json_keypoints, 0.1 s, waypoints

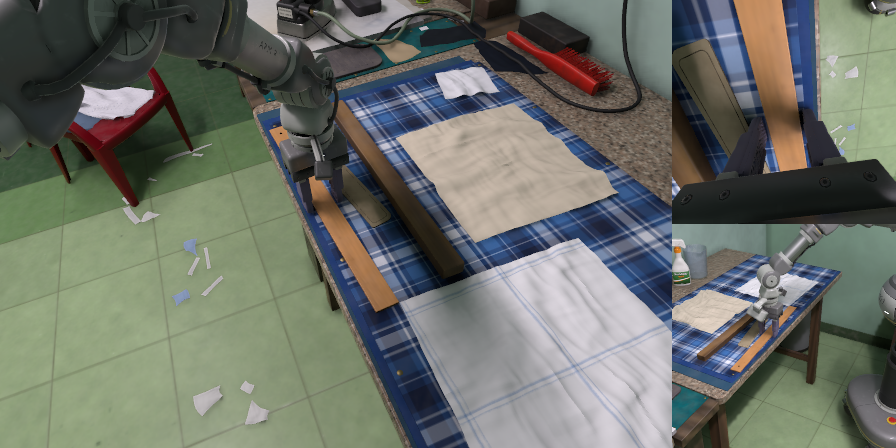R 652 54 12, 0 0 -100, -82 57 0, 44. Camera 217 -297 544, 54 41 -73, 52 -85 -9
{"arm": {"points": [652.2, 54.5, 132.4, 678.2, 35.7, 12.4, 626.0, 72.3, 12.3]}}

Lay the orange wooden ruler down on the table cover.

{"arm": {"points": [651.8, 54.4, 132.9, 678.1, 35.6, 13.0, 625.9, 72.2, 12.8]}}
